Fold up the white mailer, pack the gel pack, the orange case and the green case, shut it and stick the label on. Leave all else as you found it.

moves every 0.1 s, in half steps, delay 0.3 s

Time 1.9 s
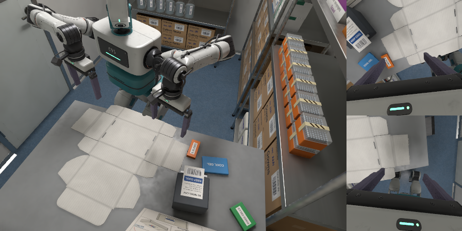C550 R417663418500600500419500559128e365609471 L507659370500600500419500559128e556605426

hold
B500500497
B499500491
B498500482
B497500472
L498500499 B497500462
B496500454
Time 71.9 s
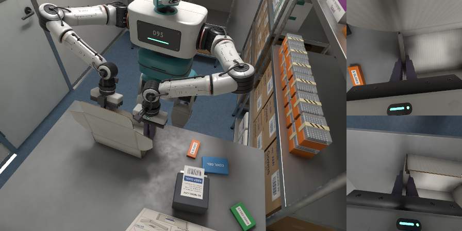C550 R436694391487593464594500465009e387600452 L487690371495599486406500534010e564605381

hold
L502510501
R499504502502500501525 L502504501501500498525
L502502501
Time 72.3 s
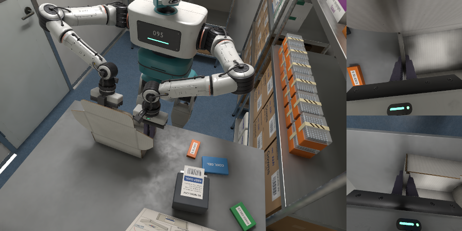C550 R436694391487593464594500465009e387601452 L487690371495599486406500534009e564605381

hold
R502504501501500498500
hold
hold
R502498501 L500494500
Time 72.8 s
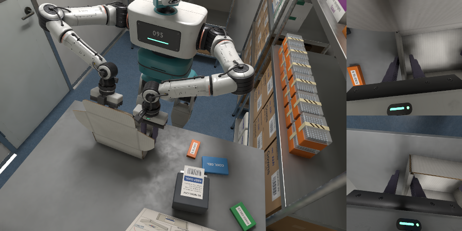C550 R435694391486593465594500465033e387600452 L487690371495599486406500534034e564605381

R503460502e502472508 L500458500
R502418504e498450521 L500418500500502500509
R501398506500502500500e496444528 L508400498501512498500
R498400506501510498500e499450526 L522408493502526497524
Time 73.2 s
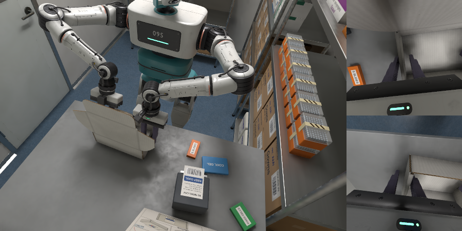C550 R436693391487593465594500465034e387600453 L488689371496599487406500534034e564605381

R492414504504530493500e504458519 L551442481503538495500
R482430505506550487504 L580474474503544495527
R469442503507558486500 L595494470503548495500
R456450504507560486505 L596502468503550495515
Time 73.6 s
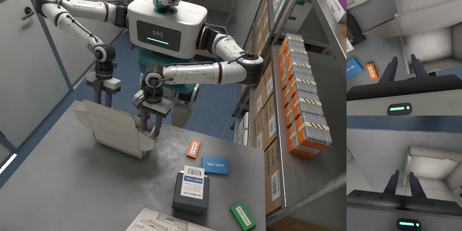C550 R436672392486593466592499460034e387589458 L491669370495599488411501546056e568597383

R446458505507560486500 L596506468504550493500e574514526
R442464504507560486500 L596508468504548493515e566514527
R439464505507560486500 L596506468503548495500e564516531
R441464506507560486504 L596506468502548494510e557516531
